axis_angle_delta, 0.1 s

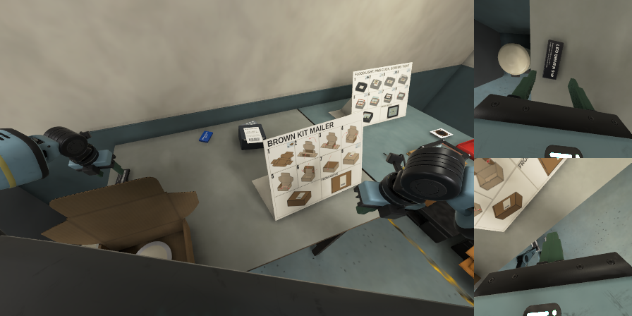R 393 -298 973, 18 0 -98, 0 -100 0, 0. L 474 544 892, 24 8 -97, 29 -96 0, 64. Base. Head 8 47. Camera 123 11 1418, 68 9 -73, 13 -99 0

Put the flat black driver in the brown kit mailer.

right position: 0.0 0.0 0.0
left position: 0.5 0.2 -1.4; rotation: 0.00 0.00 1.00 0.5
base: 0.0 0.0 0.0
